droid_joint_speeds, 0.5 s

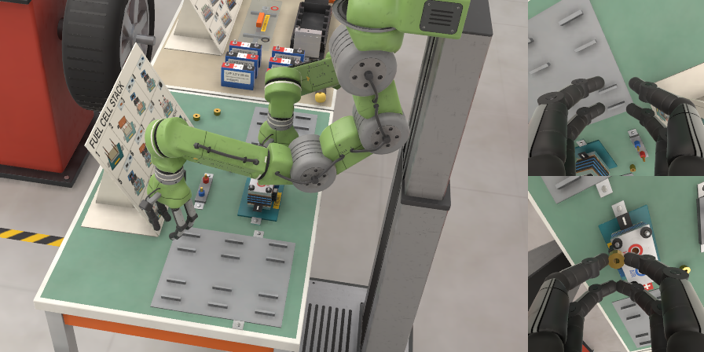R joints -60 -44 80 71 129 137 -151, 238 76 115, 0 0 -100, 94 -35 0, 14, tips 18 -14 146, 18 16 146, -18 6 143, -18 -6 143. L joints 15 -21 60 73 124 143 -96, 445 295 107, 2 1 -100, 91 -42 2, 28, tips 18 22 147, 18 -22 146, -18 -22 146, -18 22 146. Torso joints 822. Base. Camera 117 1385 1296, 8 -73 -67, -99 -16 5

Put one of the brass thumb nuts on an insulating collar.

[0.00, 0.08, -0.07, -0.04, 0.04, -0.06, 0.04, 1.00, 0.000, 0.000, 0.000, 0.000, 0.000, 0.000, 0.000, 0.000, 0.000, 0.000, 0.000, 0.000, 0.00, 0.00, 0.00, 0.00, 0.00, 0.00, 0.00, 0.78, 0.000, 0.000, 0.000, 0.000, 0.000, 0.000, 0.000, 0.000, 0.000, 0.000, 0.000, 0.000, 0.000, 0.000, 0.000, 0.000]
